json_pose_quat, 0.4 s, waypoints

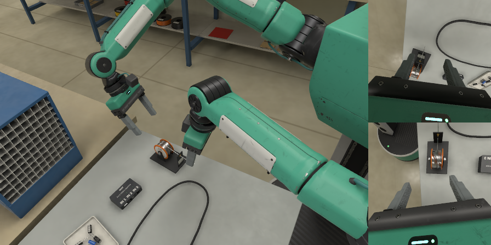R 549 -425 113, -24 43 -87, 88 47 -1, 80. L 510 -225 123, 9 -18 -98, 88 47 -1, 60. Camera 783 159 703, -38 -60 -70, -80 60 -7
{"right": {"position": [0.549, -0.425, 0.113], "rotation": [0.221, -0.498, -0.828, -0.128], "gripper": 0.080}, "left": {"position": [0.510, -0.225, 0.123], "rotation": [0.086, 0.510, 0.854, -0.056], "gripper": 0.060}}

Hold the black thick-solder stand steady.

{"right": {"position": [0.564, -0.411, 0.071], "rotation": [0.238, -0.573, -0.763, -0.179]}, "left": {"position": [0.519, -0.248, 0.083], "rotation": [0.099, 0.592, 0.796, -0.078]}}
